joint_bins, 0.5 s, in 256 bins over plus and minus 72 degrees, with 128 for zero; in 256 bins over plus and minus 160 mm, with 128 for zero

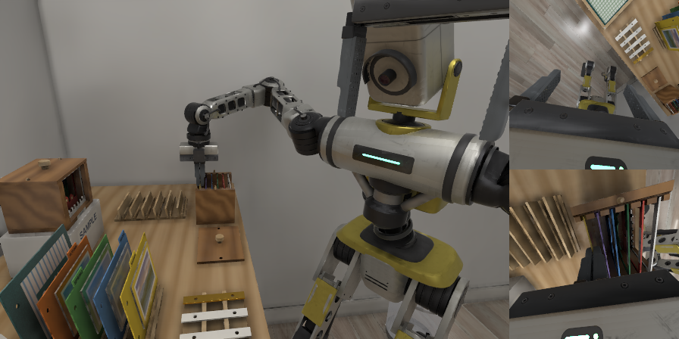R joints 59 122 -67 122 -78 79 -54, 216 -492 108, 0 1 -100, -83 55 0, 1. L joints 156 21 -125 78 -32 102 -136, 382 130 415, 0 0 -100, 0 -100 0, 110. Torso joints 337. Base. Camera 656 228 448, -64 -69 -33, -74 67 4

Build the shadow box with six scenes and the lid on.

128 128 129 128 129 129 128 23 128 128 128 128 128 128 128 255 128 128 128 128
